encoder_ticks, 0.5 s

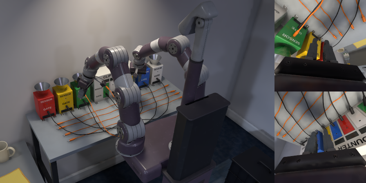R joints -14 9 30 88 -19 42 58, 498 -134 967, 26 -16 -95, 53 85 0, 20. L joints -1 16 13 101 -18 37 51, 497 227 969, 25 18 -95, -60 80 0, 20. Torso joints 628. Base. Camera -717 739 1907, 67 -48 -57, -55 -83 7
1894,2146,2385,3048,1832,2530,2713,20,2042,2227,2192,3199,1843,2470,2624,20,628,0,0,2048

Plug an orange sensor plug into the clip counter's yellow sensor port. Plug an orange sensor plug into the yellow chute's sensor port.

2063,2133,2397,3062,1803,2535,2786,20,2081,2246,2199,3167,1784,2535,2869,20,628,0,0,2048
